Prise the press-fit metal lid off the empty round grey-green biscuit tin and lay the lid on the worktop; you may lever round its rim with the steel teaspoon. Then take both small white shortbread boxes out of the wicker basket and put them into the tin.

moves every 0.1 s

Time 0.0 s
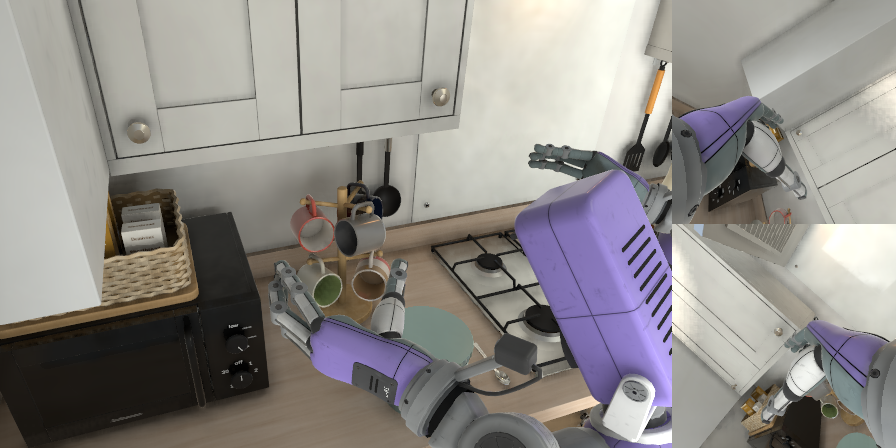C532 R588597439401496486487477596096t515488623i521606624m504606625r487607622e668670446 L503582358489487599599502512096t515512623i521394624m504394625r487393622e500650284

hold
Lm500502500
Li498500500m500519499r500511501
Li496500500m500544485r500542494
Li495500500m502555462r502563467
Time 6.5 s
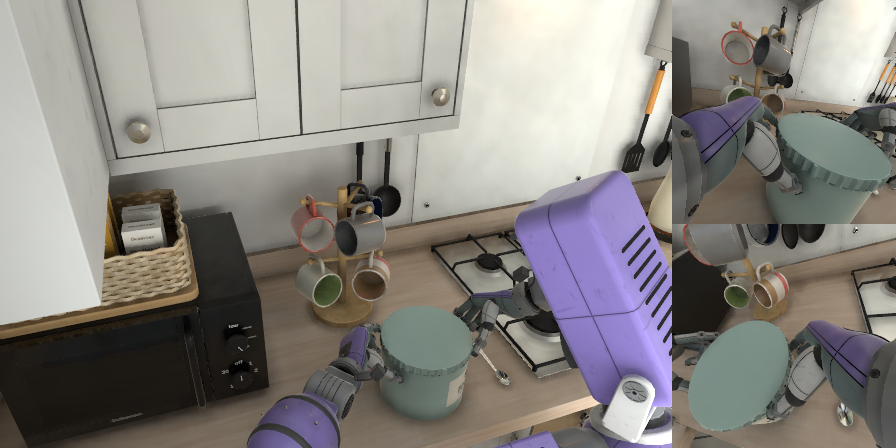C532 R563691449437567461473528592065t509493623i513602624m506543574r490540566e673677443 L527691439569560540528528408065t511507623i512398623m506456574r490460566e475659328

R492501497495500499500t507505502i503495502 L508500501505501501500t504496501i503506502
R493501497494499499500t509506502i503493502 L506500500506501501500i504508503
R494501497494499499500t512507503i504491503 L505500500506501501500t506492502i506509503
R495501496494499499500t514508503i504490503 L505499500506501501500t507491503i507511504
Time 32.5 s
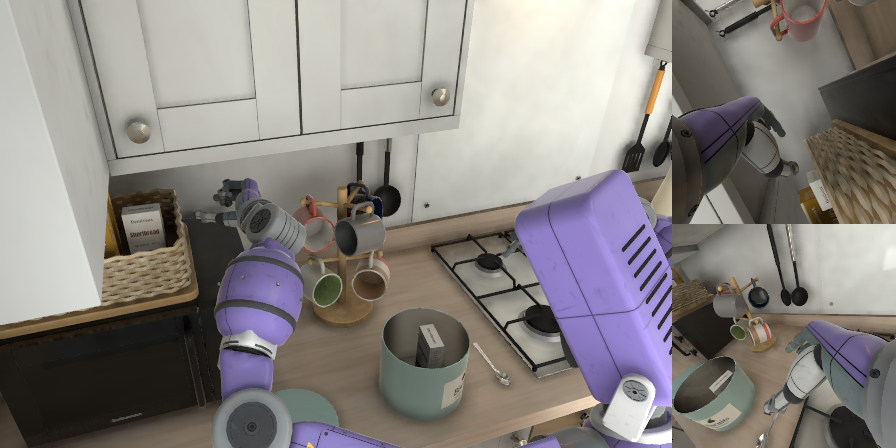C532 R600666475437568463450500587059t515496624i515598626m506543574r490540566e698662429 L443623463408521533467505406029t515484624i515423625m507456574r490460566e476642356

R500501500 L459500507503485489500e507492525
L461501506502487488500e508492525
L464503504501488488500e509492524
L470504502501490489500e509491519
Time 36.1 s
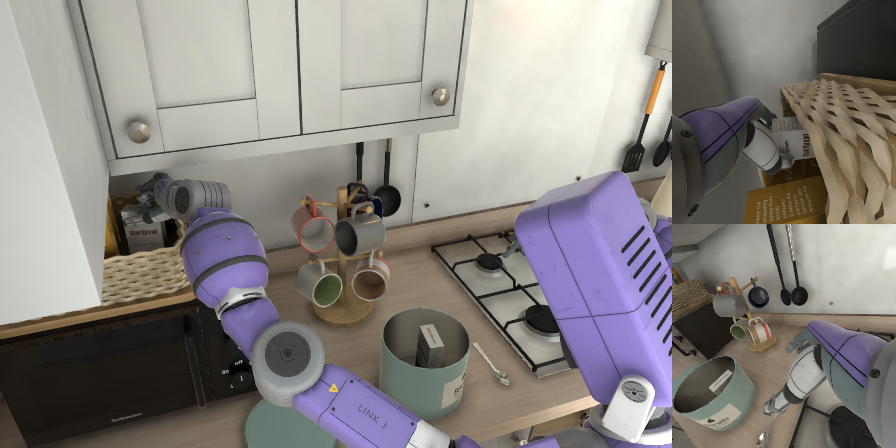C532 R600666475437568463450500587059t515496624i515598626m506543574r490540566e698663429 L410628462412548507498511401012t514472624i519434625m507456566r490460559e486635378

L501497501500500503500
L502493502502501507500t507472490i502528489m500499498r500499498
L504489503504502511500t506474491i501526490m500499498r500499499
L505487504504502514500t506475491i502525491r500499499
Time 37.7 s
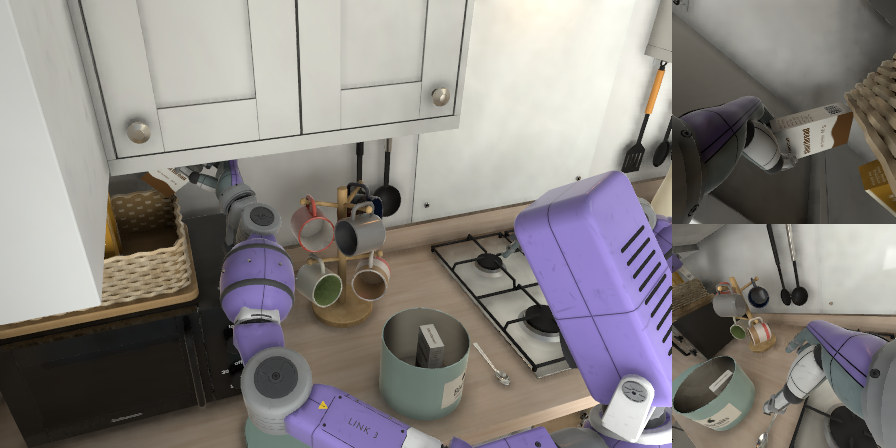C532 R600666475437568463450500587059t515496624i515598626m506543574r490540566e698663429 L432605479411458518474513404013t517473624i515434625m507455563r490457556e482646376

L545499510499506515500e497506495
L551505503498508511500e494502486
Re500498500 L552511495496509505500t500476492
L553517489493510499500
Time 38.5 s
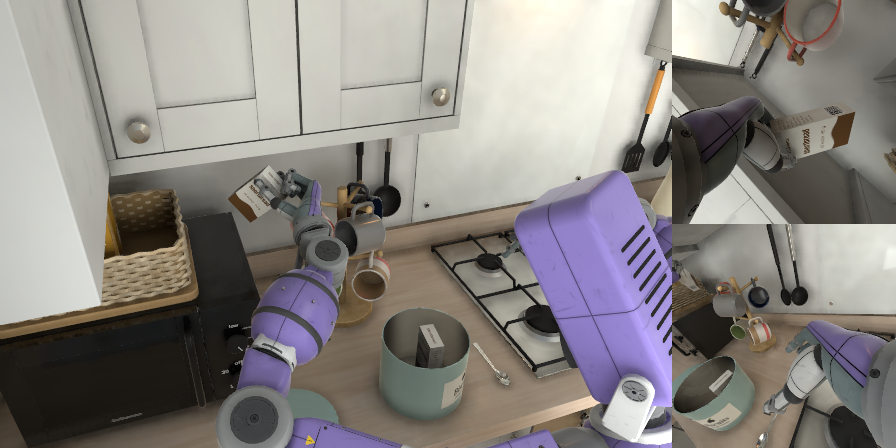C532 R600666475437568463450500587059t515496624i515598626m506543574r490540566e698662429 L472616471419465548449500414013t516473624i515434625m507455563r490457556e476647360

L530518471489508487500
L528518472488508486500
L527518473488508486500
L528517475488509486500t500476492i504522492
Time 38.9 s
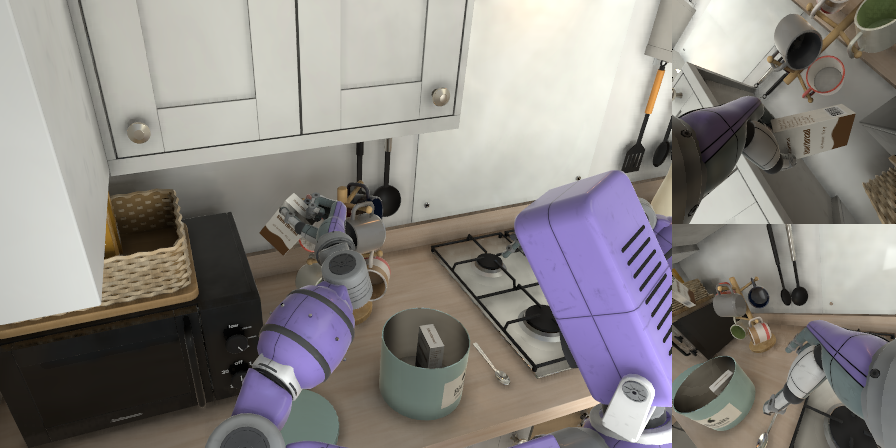C532 R600666475437568463450500587059t515496624i515598626m506543574r490540566e698662429 L484625460422489561439497421013t516473624i515434625m507455563r490457556e475646349

L530517477488509486500
L532516480488509486500
L534518482488510487500
L536518485489511487500t502475491i503524491
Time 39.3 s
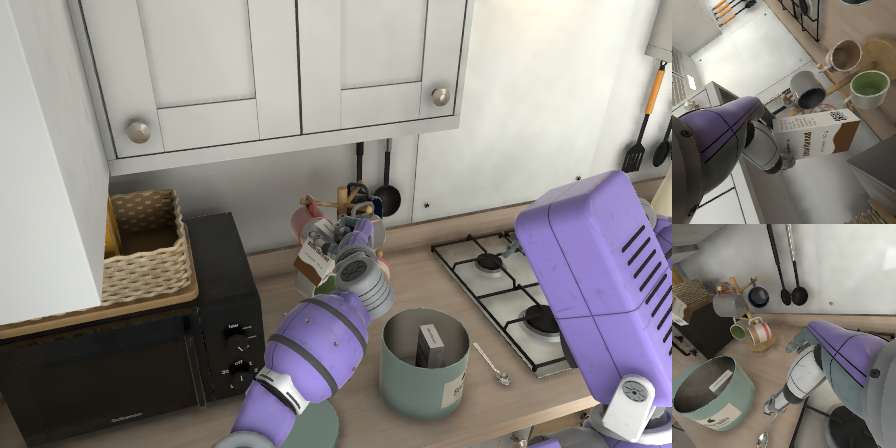C532 R600666475437568463450500587059t515496624i515598626m506543574r490540566e698662429 L496632453430511570429497430013t514473624i517434625m507455563r490457556e475646344

L538518488490511487500
L539518491490511488500e501493500
L540519493490512488500
L539519495490513488500t504474491i502525491
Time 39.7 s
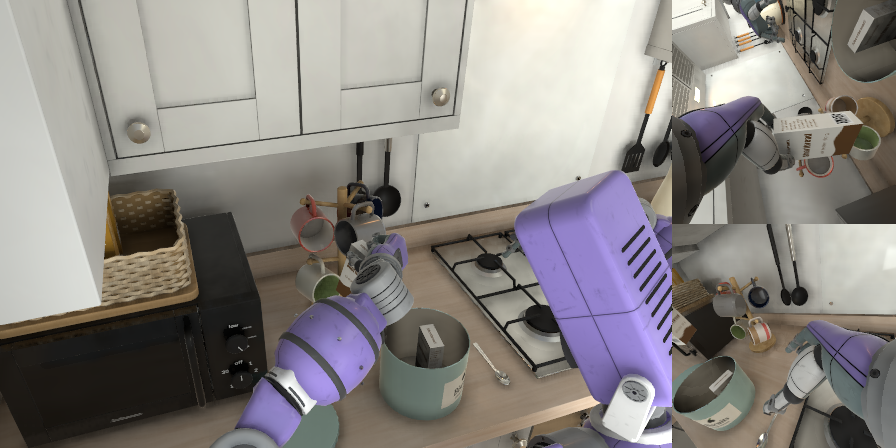C532 R600666475437568463450500587059t515496624i515598626m506543574r490540566e698662429 L516642449448535578417502444013t514473624i518434625m507455563r490457556e475644344

L537519497490513488500i502525490
L532520499490512489500
L529521501490512490500
L521518502492510492500t504474491i502524491
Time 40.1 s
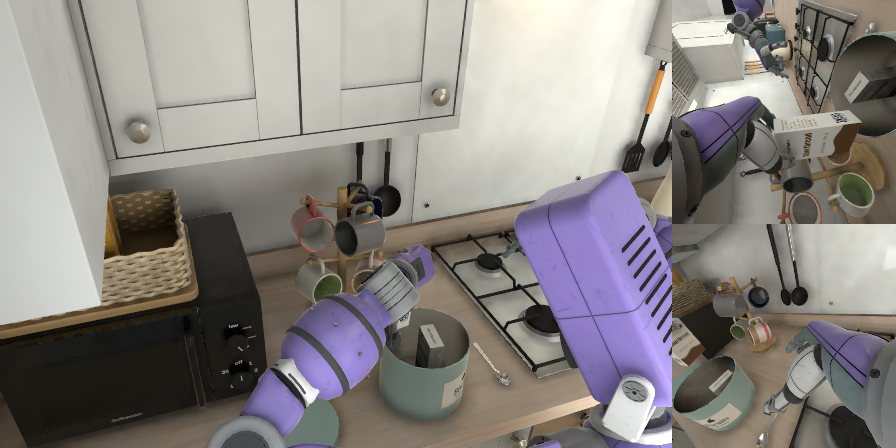C532 R600666475437568463450500587059t515496624i515598626m506543574r490540566e698662429 L529651448468552579409508458013t514473624i517434625m507455563r490457556e475644347

L514514502494508494500
L507509501496505496500
L503504500t504475492i504523492
Lt503476492i504522493
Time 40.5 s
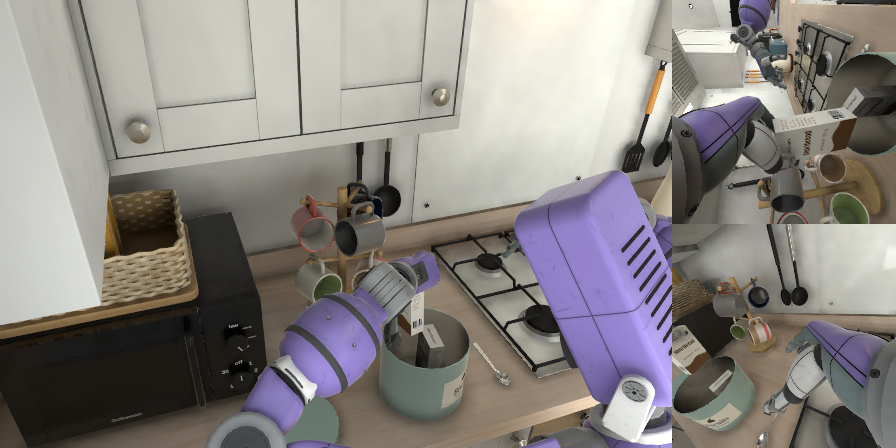C532 R600666475437568463450500587059t515496624i515598626m506543574r490540566e698662429 L532654449476557578408511463013t515473624i515434625m507455563r490457556e475645349

Lt503477492i504521493
hold
L500501501499499500500i502521493
L502504501497497500500i502522492
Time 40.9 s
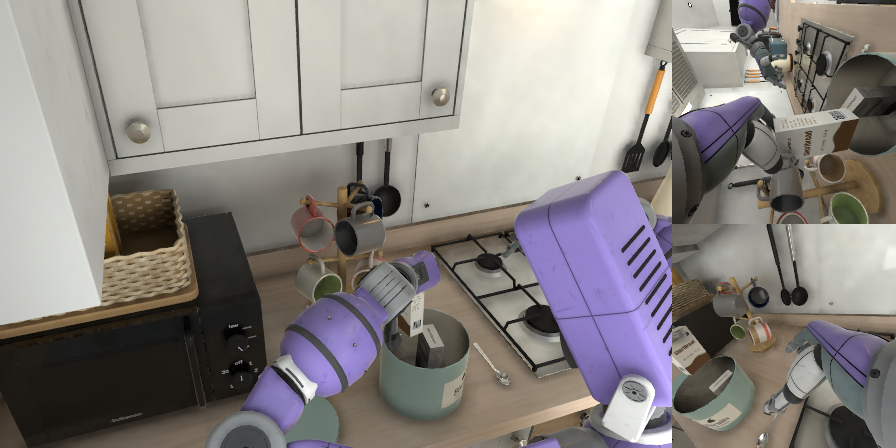C532 R600666475437568463450500587059t515496624i515598626m506543574r490540566e698662429 L533654449475558577408510462013t516473624i516434625m507455563r490457556e475645349

L503509502494494500500
L505514503491491499500
L505520503490492498500
L504528502492495498500e502499510
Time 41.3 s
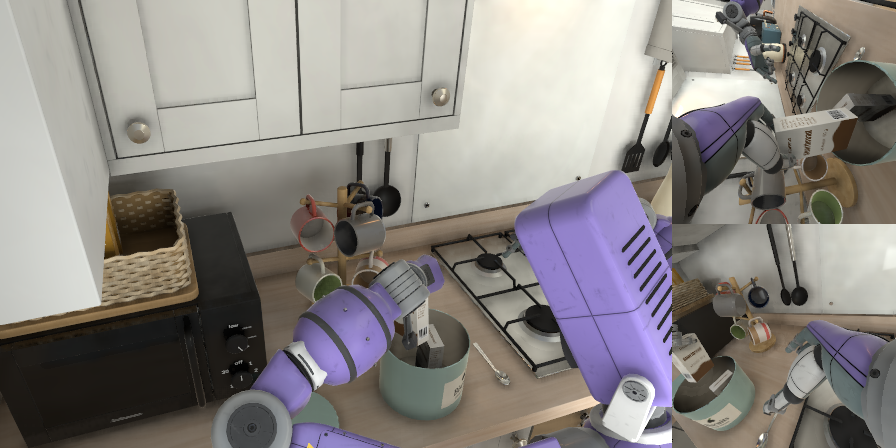C532 R600666475437568463450500587059t515496624i515598626m506543574r490540566e698662429 L534661449469567567412507452013t516473624i516434625m507455563r490457556e476643355

L502534501495499497500
L502538499497501497500
L501539499
L501539499500501499500
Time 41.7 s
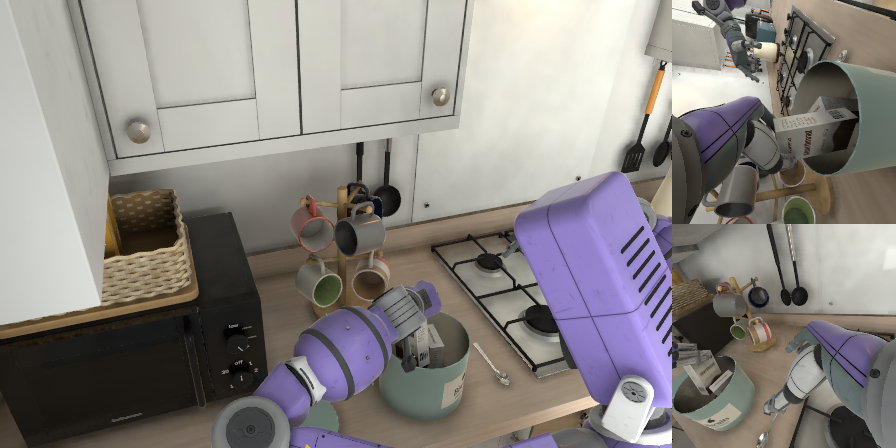C532 R600666475437568463450500587059t515496624i515598626m506543574r490540566e698662429 L535677449471571564413507452013t516473624i516434625m507455563r490457556e475647356

L500536499500501499500
L500532498
L499527499
L500521499e499506499
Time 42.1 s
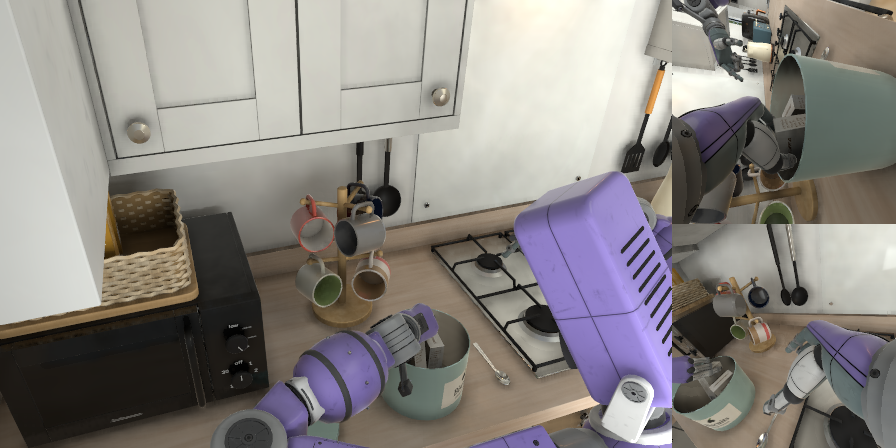C532 R600666475437568463450500587059t515496624i515598626m506543574r490540566e698662429 L535690449472571564412508453013t516473624i516434625m507455563r490457556e475653355

L500516499
L500510499
L500507499
L500503500
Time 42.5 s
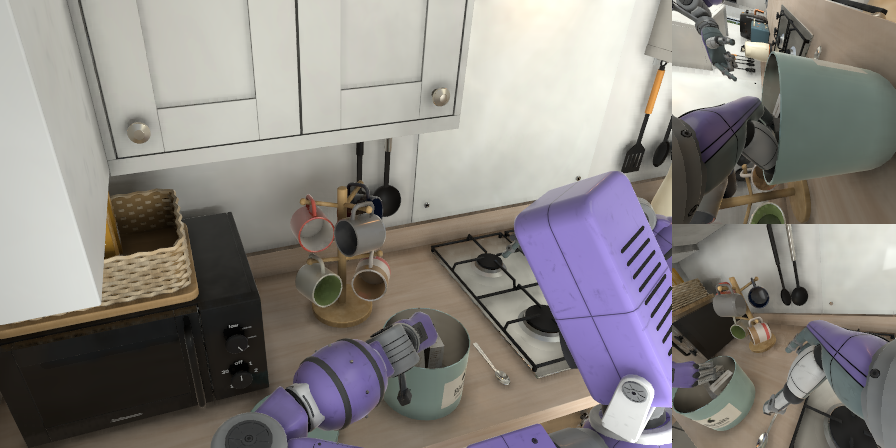C532 R600666475437568463450500587059t515496624i515598626m506543574r490540566e698662429 L535694449472571565412508453013t516473624i516434625m507455563r490457556e475655355

hold
hold
Lt501488497i501511497
Lt501500500i500501500
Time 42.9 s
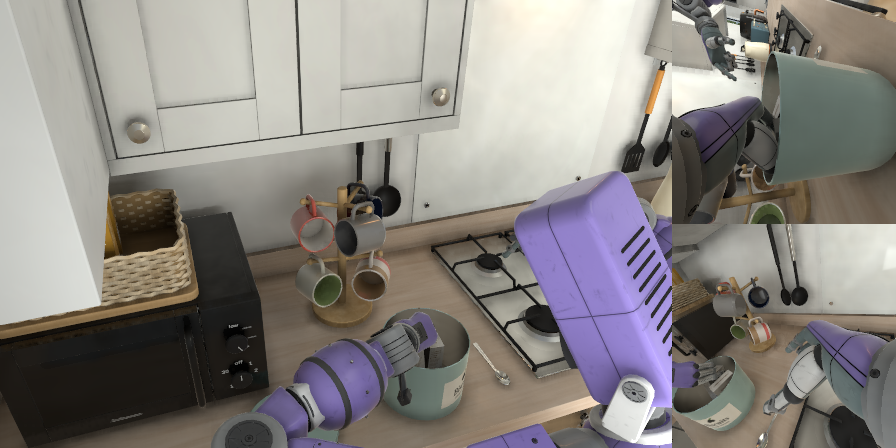C532 R600666475437568463450500587059t515496624i515598626m506543574r490540566e698662429 L535694449472571565412508453014t515473624i515434625m507455563r490457556e475655355

Lt500501500i500499500
Lt500501500i500498500
Lt500501500i500498500
Lt500502500i500498500
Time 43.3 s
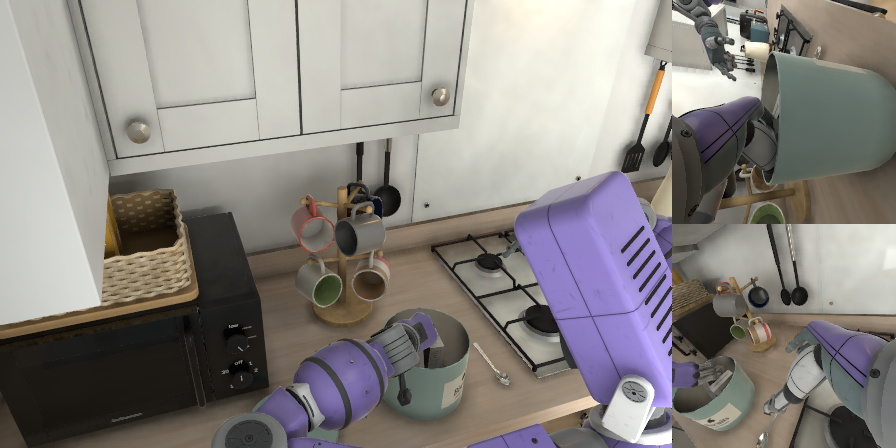C532 R600666475437568463450500587059t515496624i515598626m506543574r490540566e698662429 L535694449472571564412508453018t515476624i515431625m507455563r490457556e475655355

Lt500507500i500494500m500501504r500501504
Lt500505500i500495500m500502507r500502506
Lm500502508r500503507
Lm499500506r500501505
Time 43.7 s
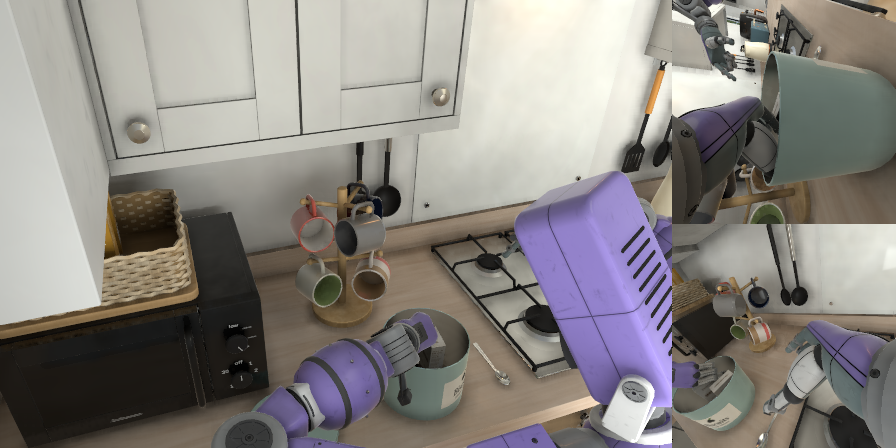C532 R600666475437568463450500587059t515496624i515598626m506543574r490540566e698662429 L535694449472571564412508452024t515480624i515426625m507458570r490460562e475655355

L500499500m499499505r500500504
L500497500
L501493501r500500502
L503489502500500499500
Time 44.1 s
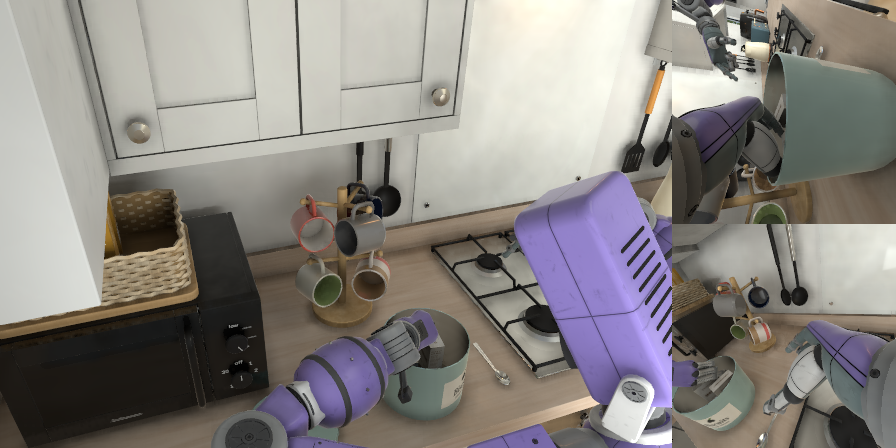C532 R600666475437568463450500587059t515496624i515598626m506543574r490540566e698662429 L535692449472571564412508452025t515481624i515426625m506457574r490460566e475654355

L505484503
L505480503
L506475504
L507471505
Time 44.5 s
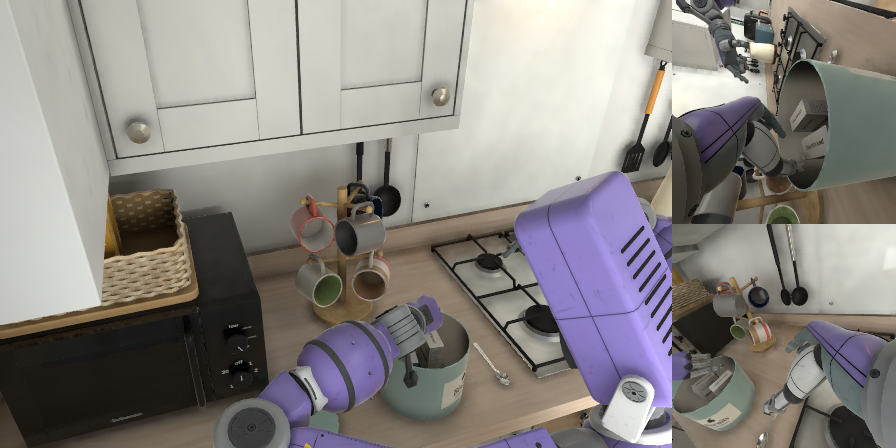C532 R600666475437568463450500587059t515496624i515598626m506543574r490540566e698662429 L537684450472571564412509453025t515481624i515425625m506456574r490460566e475651357

L506467504
L502466501500502500500e503484501
L493467496501504501500e500487489
L483469491502506501500e498493478
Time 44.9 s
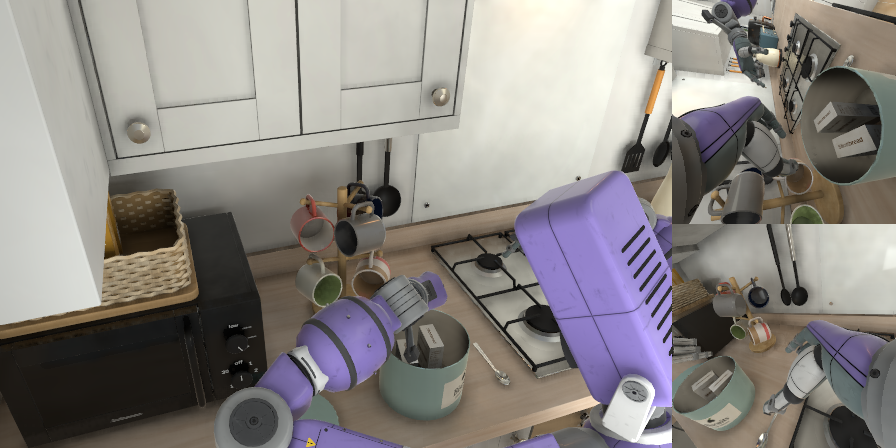C532 R600666475437568463450500587059t515496624i515598626m506543574r490540566e698662429 L538671451474571565411508455025t515481624i515425625m506456574r490460566e476645357

L474470487502508500500
L468471483502509500500
L465471482502510500500
L464470480502512500500
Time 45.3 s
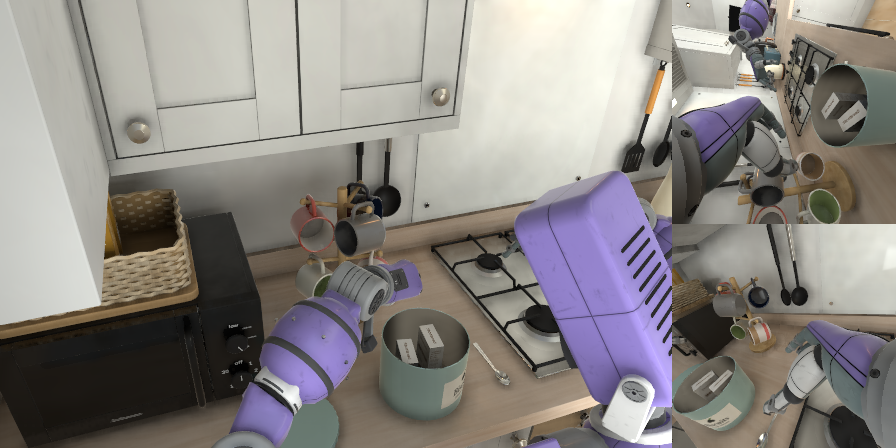C532 R600666475437568463450500587059t515496624i515598626m506543574r490540566e698662429 L524657443484568571405510469025t515481624i515425625m506456574r490460566e474647344

L468472482502511499500
L473477485501509499500
L480483489499507499500
L487489493499505500500
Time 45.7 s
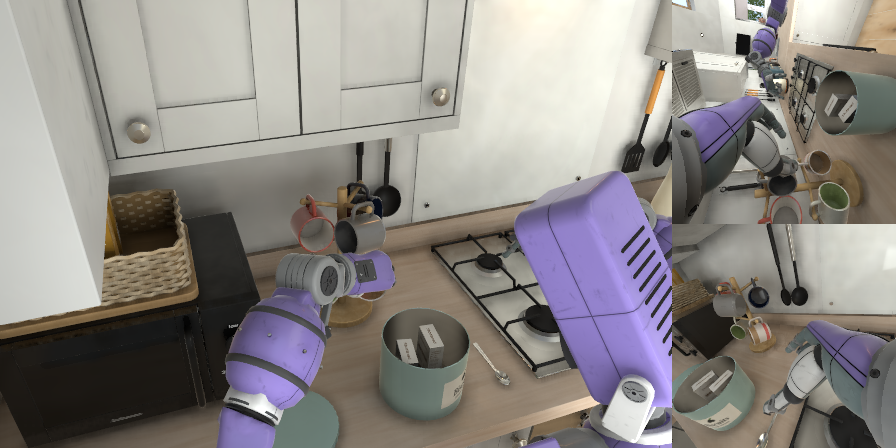C532 R600666475437568463450500587059t515496624i515598626m506543574r490540566e698662429 L514648437494567574402512481025t515481624i515425625m506456574r490460566e474649338

L494495497
hold
L499500500
hold
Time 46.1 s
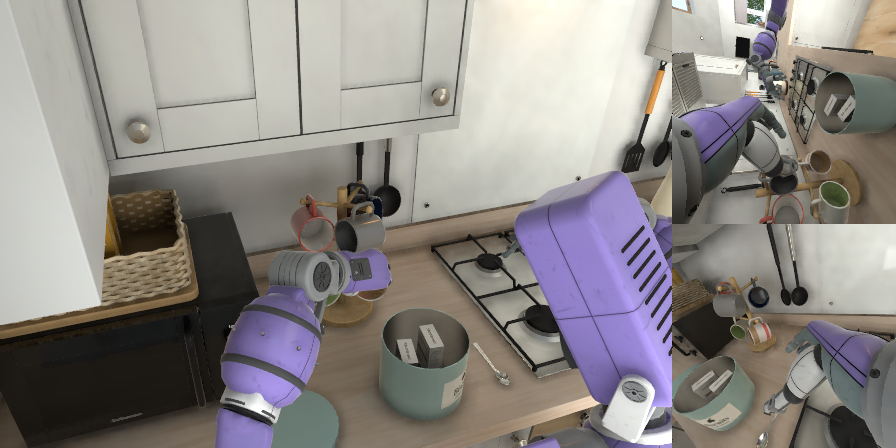C532 R600666475437568463450500587059t515496624i515598626m506543574r490540566e698662429 L513647437494567574402511482025t515481624i515425625m506456574r490460566e474649337

hold
hold
hold
hold
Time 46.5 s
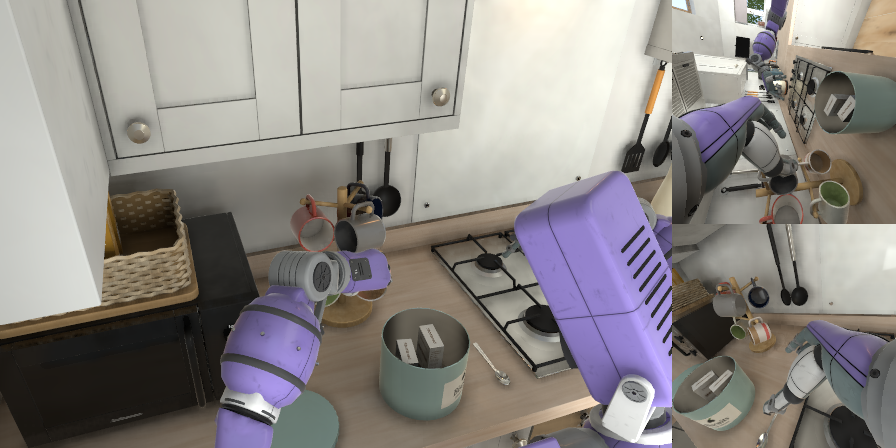C532 R600666475437568463450500587059t515496624i515598626m506543574r490540566e698662429 L513647437494567574402511482025t515481624i515425625m506456574r490460566e474649337

hold
hold
hold
hold
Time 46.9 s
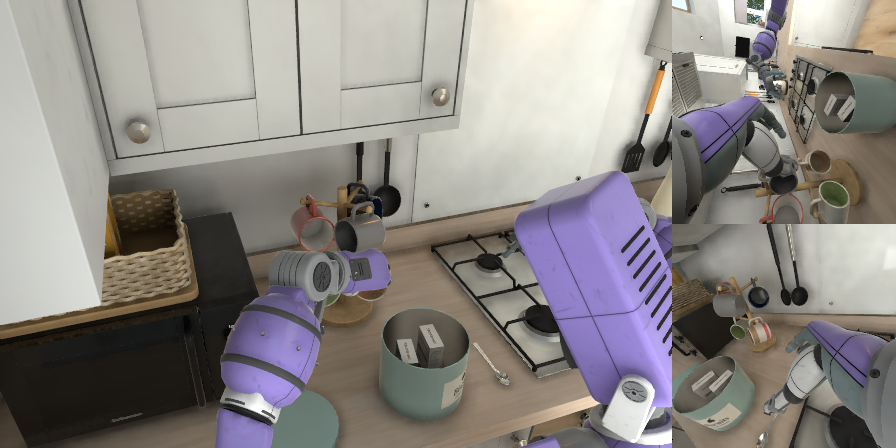C532 R600666475437568463450500587059t515496624i515598626m506543574r490540566e698662429 L513647437494567574402511482025t515481624i515425625m506456574r490460566e474649337

hold
hold
hold
hold
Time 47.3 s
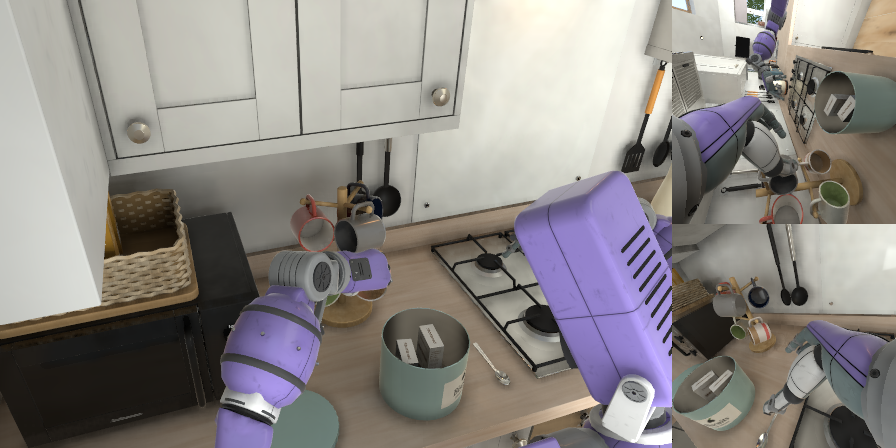C532 R600666475437568463450500587059t515496624i515598626m506543574r490540566e698662429 L513647437494567574402511482025t515481624i515425625m506456574r490460566e474649337

done
